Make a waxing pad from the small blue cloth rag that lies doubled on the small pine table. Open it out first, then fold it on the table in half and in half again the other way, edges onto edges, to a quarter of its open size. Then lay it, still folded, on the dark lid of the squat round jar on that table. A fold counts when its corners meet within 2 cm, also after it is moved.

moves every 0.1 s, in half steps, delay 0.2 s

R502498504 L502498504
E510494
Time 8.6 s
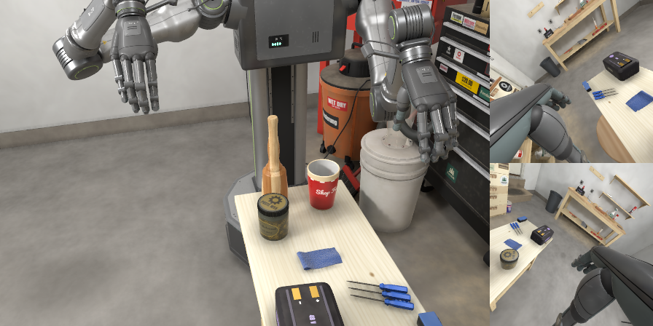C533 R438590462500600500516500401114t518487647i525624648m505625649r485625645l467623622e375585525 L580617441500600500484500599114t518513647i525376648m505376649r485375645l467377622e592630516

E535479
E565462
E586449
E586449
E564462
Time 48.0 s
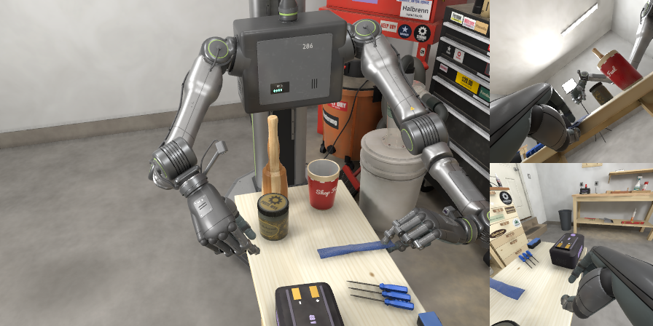C533 R490658410557582509516500401015t518533648i518579649m507551588r488548579l475547571e430663496 L572680425415550484549587507005t518460648i519427649m507448589r488452579l475454571e617653509

Li499500500l500500499
Lt500493498i500506498m500500498r500500498l500500498
Lt499500500i500501500m500499500r499500500l500500499
Lt500497499i500503499m500500499r500500499
L500496506t501494498i501506498m500500497r500499498l501499498
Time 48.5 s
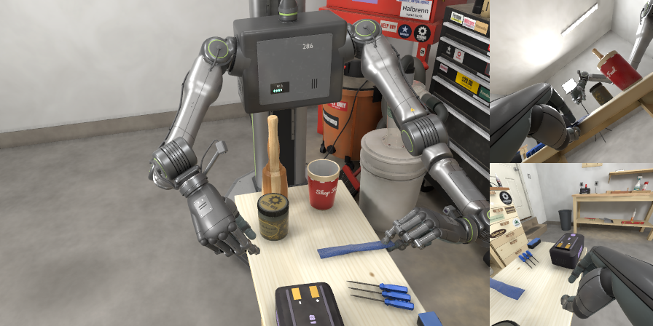C533 R490658410557582509516500401015t518533648i518579649m507551588r488548579l475547571e430663496 L572680425415550484549587507000t518456647i519431648m507448588r488452578l474454570e618655510

Lt501487496i502513496r500500496l501499497
Lt501488496i502511496m500500496
L500496508m500500496r500500497l501499497
Li502510496m500500496r500500497l501499497
Lm500500496r500499497
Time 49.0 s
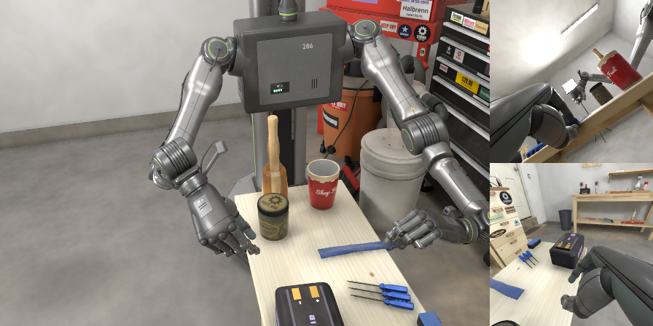C533 R490658410557582509516500401015t518533648i518579649m507551588r488548579l475547571e430663496 L572680425415550484549587507000t518453646i520435647m507448584r488452574l475453567e618653509

L502496508m500500496r500499497l500500497
Lr500499497l500500497
Lm500500497r500499497
Lm500499497r500499497l500499498
Lm500499497
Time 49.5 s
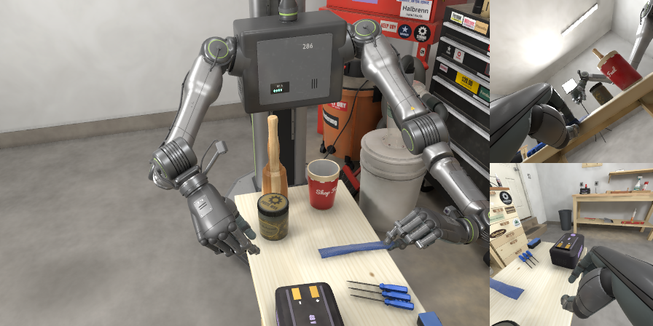C533 R490658410557582509516500401015t518533648i518579649m507551588r488548579l475547571e430663496 L572680425415550484549587507000t519453646i520435647m507448578r488451570l475452563e618653509

Lr499499498l500499499
Lr499498499
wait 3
L496472502500500496500
L492448498500500492500
L484434498502500480500
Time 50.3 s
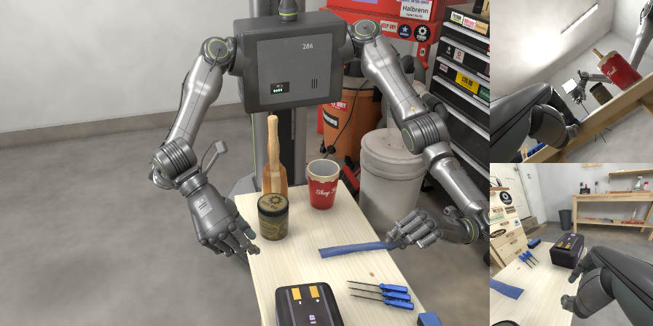C533 R490658410557582509516500401015t518533648i518579649m507551588r488548579l475547571e430663496 L572679425415550484549587507000t519453646i520435647m508447575r488449567l474450561e618653509

L480436500502500470500
L474446502504500464500
L472452500504500460500
L468458500504500460500
L466462498504500460500
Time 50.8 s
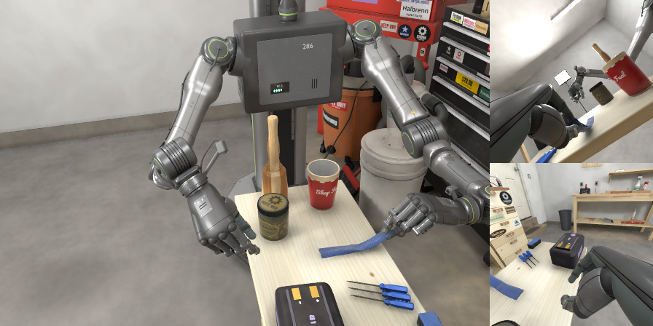C533 R490658410557582509516500401015t518533648i518579649m507551588r488548579l475547571e430663496 L569668424427567486567574509000t519453646i520435647m508447575r488449567l474450561e619657512

L466466498504500460500
L466470498504500458500
L464472498504500458500
L462476500504500458500
L460478498504500458500
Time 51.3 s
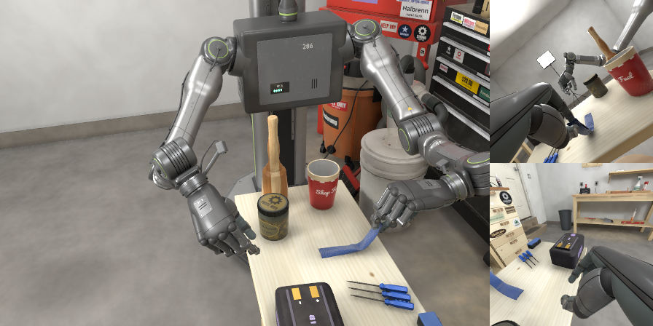C533 R490658410557582509516500401015t518533648i518579649m507551588r488548579l475547571e430663496 L562662423451587489586550511000t519453646i520435647m508447575r488449567l474450561e613651507

L458480498502498458500
L454484498502498458500
L452488498502498458500
L450492498502500458500
L450498498502500458500
